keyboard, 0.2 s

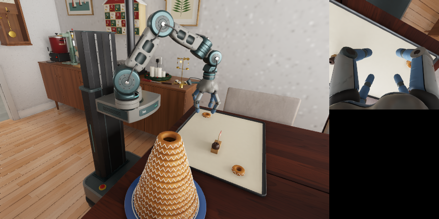R 228 356 828, 0 100 0, 75 1 67, 91, tips 0 -55 157, 55 0 157, 0 55 157, -55 0 157. Base. Camera 478, 2 41 91, 100 -4 0

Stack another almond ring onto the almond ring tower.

> d18 f19 w39
